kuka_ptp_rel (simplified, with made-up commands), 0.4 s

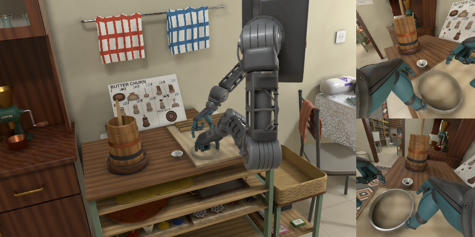R joints 17 63 -69 113 32 -19 50, 344 -161 73, -17 39 -91, 93 38 -1, 54, tips 15 0 124, 15 94 125, 7 44 74, -10 40 66. L joints -6 23 -65 112 -35 -69 105, 290 -26 71, 15 -39 -91, -93 -36 1, 54, tips 16 1 125, 15 -94 125, 6 -44 75, -10 -40 67. Torso joints 537. Base. Camera -45 1188 749, 33 -86 -38, -94 -32 -8

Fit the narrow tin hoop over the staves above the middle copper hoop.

R: PTP_REL {A1 -1.64, A2 -4.76, A3 -0.74, A4 -7.09, A5 -1.78, A6 3.17, A7 -1.27}
R: GRIP(54.3)
L: PTP_REL {A1 0.85, A2 -1.44, A3 -0.64, A4 -7.78, A5 -1.77, A6 4.75, A7 4.31}
L: GRIP(54.6)
